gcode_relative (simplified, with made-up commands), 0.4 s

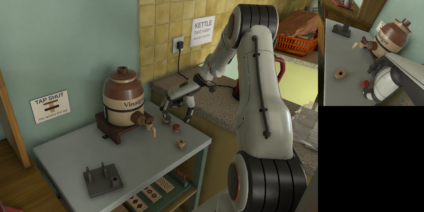R 609 -272 76, -1 2 -100, 65 76 1, 55, tips 22 28 177, 34 105 178, 9 105 178, -14 57 94, -30 56 84. Base. Camera -72 364 699, 68 -52 -52, -59 -80 4

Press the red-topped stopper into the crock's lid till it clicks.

G91 G1 X4.2 Y-3.3 Z-11.1 A-0.5 B-0.2 C0.8 S55.5
